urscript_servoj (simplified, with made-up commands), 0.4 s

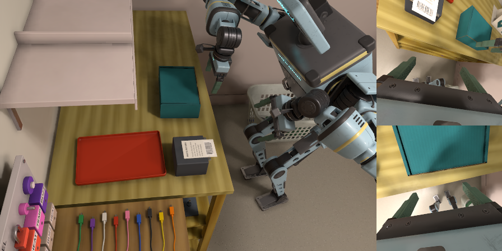R joints 149 20 -97 101 -75 94 -90, 484 -64 138, 11 -13 -99, -18 -98 11, 110. L joints 136 75 -77 137 -78 68 -122, 419 211 162, 36 -48 -80, -22 -88 42, 110. Torso joints 280. Base. Camera 959 790 936, -28 -60 -74, -94 33 9
right: servoj([2.6028, 0.3416, -1.6847, 1.7667, -1.3030, 1.6345, -1.5764])
right: rq_move(0)
left: servoj([2.3795, 1.3097, -1.3397, 2.3964, -1.3539, 1.1896, -2.1364])
left: rq_move(0)
set_torso([0.280])
set_base([0.000, 0.000, 0.0000])

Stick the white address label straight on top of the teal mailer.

right: servoj([2.5949, 0.3862, -1.6777, 1.7892, -1.3142, 1.6154, -1.5912])
left: servoj([2.3695, 1.3188, -1.3440, 2.4016, -1.3856, 1.1695, -2.0768])
set_base([0.000, 0.000, 0.0004])
